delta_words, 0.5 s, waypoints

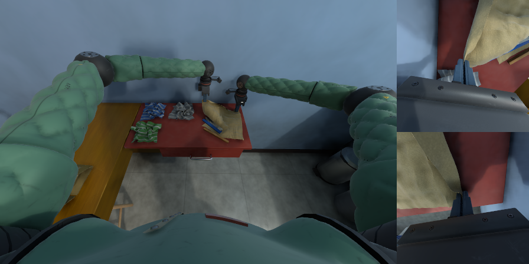R 273 653 708, 0 100 -6, 1 6 100, 2. L 43 571 718, 0 100 0, -1 0 -100, 2. Base. Head 0 52. Camera 1433, 0 79 61, 100 0 0

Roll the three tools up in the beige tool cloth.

R right 0 tipaway 0 open 18 L right 0 tipaway 0 close 2 B500500500 E501500
